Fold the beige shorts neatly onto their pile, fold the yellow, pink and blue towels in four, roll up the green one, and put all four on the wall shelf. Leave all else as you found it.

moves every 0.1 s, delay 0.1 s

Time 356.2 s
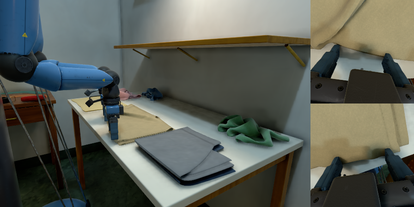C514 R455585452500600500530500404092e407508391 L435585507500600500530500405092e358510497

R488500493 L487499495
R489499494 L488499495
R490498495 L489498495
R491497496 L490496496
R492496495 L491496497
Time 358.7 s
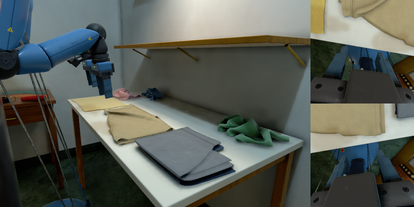C514 R451542448509599506554501416060e401505382 L420542512510599506553500415060e339507492

hold
R500500500 B500500501
B499496507
B498489519
B497480532
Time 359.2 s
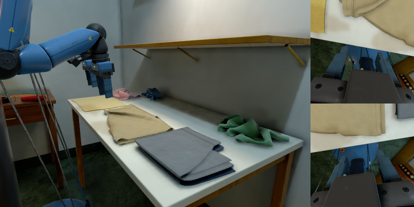C514 R451542449509599506555500416060e402505382 L419542512509599506555500416060e339507492

B497473544
B496467554
B496462563
B496459570
B496457574
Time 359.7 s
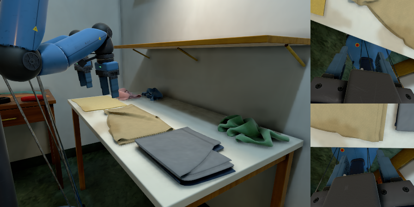C514 R456542449507599508570500429060e419505374 L412542504508599508570500429060e338507471

B496456574
B496457573
B496460569
B496464562
B496468553
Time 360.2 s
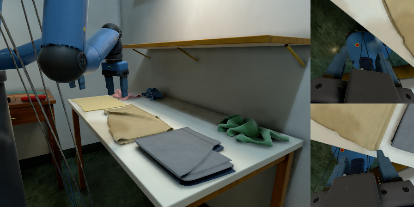C514 R463542451505599510587501451060e448505369 L406542492506599510587500450060e343507440

B497475542
B498483530
B499490517
hold
hold
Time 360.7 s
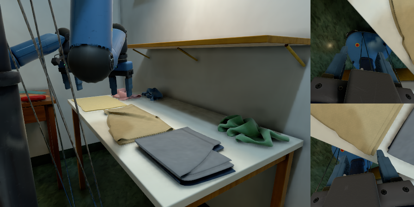C514 R466542453503599510592501461060e463505370 L404542487504599510592500461060e349507425

hold
hold
hold
hold
R506501511500502500500 L510502500500502500500
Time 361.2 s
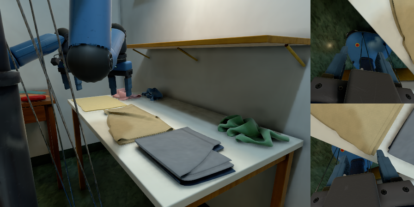C514 R466542453504599510592500461060e463505370 L404542487504599510592500461060e349507425

R511502524499505501503 L519504501499505501503
R514504531499506501500 L523506503499506501500
R516505533499507500506 L525507503499507501505
R517506534499508500500 L528508502499508500500
R518506535499508501500 L529509501499508500500
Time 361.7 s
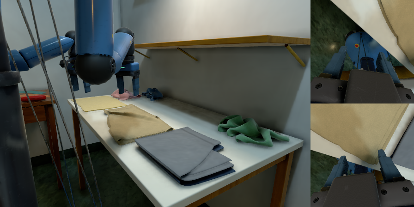C514 R472544465504600508588501453065e461508384 L413545488504600509588501453065e353509432

R518507536499508501500 L529510501499508501500
R518509536499509501504 L530511501498509501505
R517511537499510501500 L529512502498510501500
R516512537499510501503 L528513502498510501503
R516513534499511501500 L527514501499510501500
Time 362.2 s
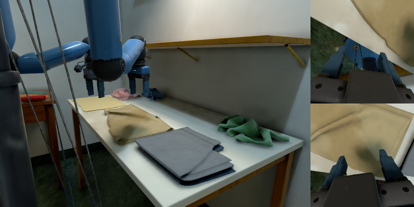C514 R483549487502600505578501438073e465509406 L431552488502600505578501437073e364510441

R515514532499511501503 L525514501499511501500
R513514530499511501500 L522515500498511500500
R511515527499511501503 L519516500498511500505
R508516523499510500500 L516517500499511501500
R506517520499510500500 L513517500499510501500
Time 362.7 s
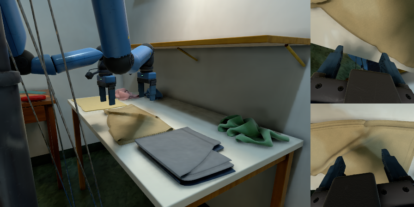C514 R490557502501600502565501424079e469506424 L443560489501600502565501424078e373509447

R504517517499509501500 L509516500499509501500
R503517514500507501500 L507516499499507500500
R502518511 L505517499
R501519509 L504517499500501500500
R501519509 L503517499
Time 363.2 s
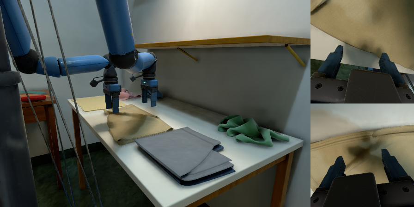C514 R492568512500600500553500415079e472502434 L448570489500600500554500416078e378508449

R501519507500500500500 L503516499
R500518506 L502516500
R499518504 L501515500
R500516503 L500513500
R500513502 L500511500
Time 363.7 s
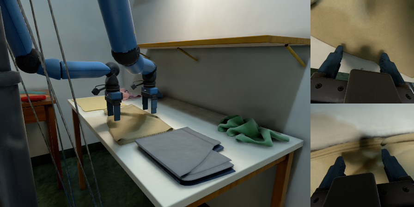C514 R492579515500600500553500415079e473499440 L449579488500600500553500415078e380508450

R500508501 L500507500
hold
hold
L500499499
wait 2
R499500500 L500500500
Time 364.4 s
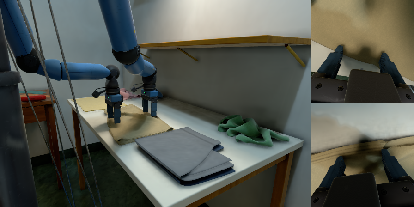C514 R492582515500600500553500416079e474499441 L449581488500600500553500415078e381508450

R500502500 L500502500
R500503500 L500503500
R500503500 L500504500
R500503500 L500504500
R500503500 L500503500
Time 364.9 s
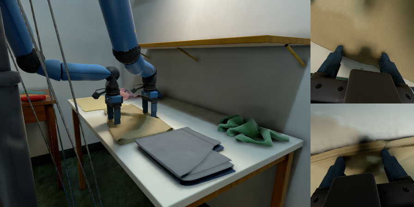C514 R492583515500600500553500415079e474498442 L449583488500600500553500415078e381508450

R500503500 L500503500
R500503499 L500504500
R500503499 L500504500
R500503500 L500503500
R500503500 L500503500
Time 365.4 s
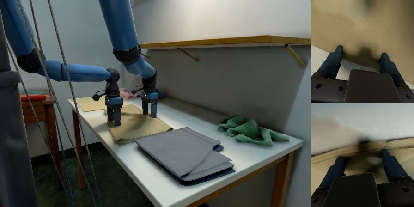C514 R492585515500600500553500416079e474498443 L449585488500600500553500415078e381507451

R499504500 L500503500
L500504500
hold
R500503500500500500493 L499503500500500500493
hold
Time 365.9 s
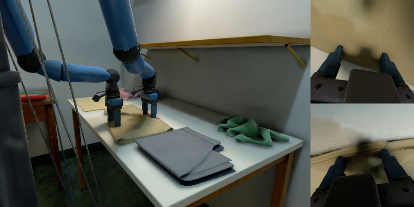C514 R492586515500600500554500416079e474497443 L449586488500600500553500415078e382507451

R500503500500500501493
R500504499 L500503500500500501504
L499503500500500501490
L499503500
R499503500500500501492
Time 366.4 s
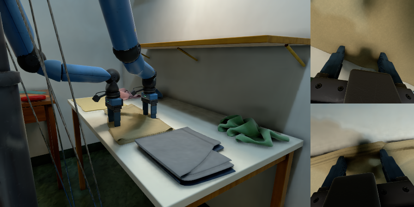C514 R492586515500600500554500416072e474497444 L449586488500600500553500415072e382507451

hold
hold
hold
R500504500500500500492 L499503500500500500493
hold
R500503499500500501500 L499504500
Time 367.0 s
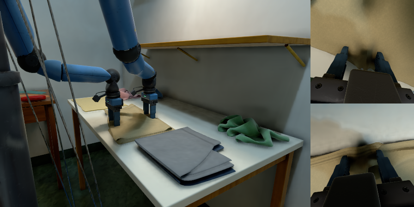C514 R492586515501600500553500416057e474497444 L450586488500600500553500415057e382507451

hold
R500503500500500501493 L498503500499500501492
R499504500
hold
hold
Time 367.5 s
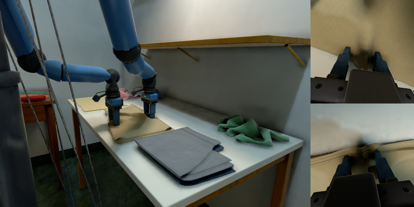C514 R492586515500600500553500416050e474497444 L450586488500600500553500415049e382507451

R500504500500500501492 L499504500500500500493
hold
hold
hold
R500504500500500500492 L499504499500500501492
hold
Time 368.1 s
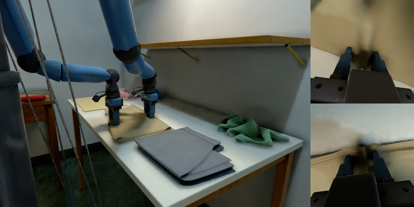C514 R492586515500600500553500415043e474497444 L450586488501600500553500415043e382507451

R499504499
L498504500
R499505500500500501492 L498505500499500501492
hold
R500504499
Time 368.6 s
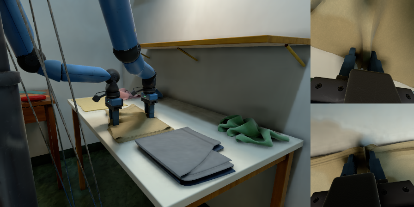C514 R492586516501600501553500415028e474497444 L450586488500600500553500415028e382507451

L499504500
R500504500499500501492 L499504499500500500492
hold
R499505499 L498504499499500501500
hold
